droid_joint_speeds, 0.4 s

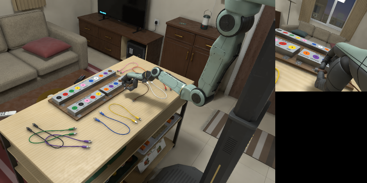R joints 11 0 90 37 -42 -25, 631 14 65, 29 30 -91, 95 0 31, 0, tips 23 42 129, 25 67 131, 8 54 76, -13 51 67. Torso joints 763. Base. Camera -179 964 931, 49 -65 -58, -76 -64 9

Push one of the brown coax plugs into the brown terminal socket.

[0.04, 0.02, 0.08, 0.21, -0.02, -0.82, 1.00, 0.001, 0.006, -0.002, 0.000, -0.004, -0.004, 0.000, 0.000, 0.000, 0.000, 0.000, 0.000, 0.000, 0.000, 0.000, 0.000]
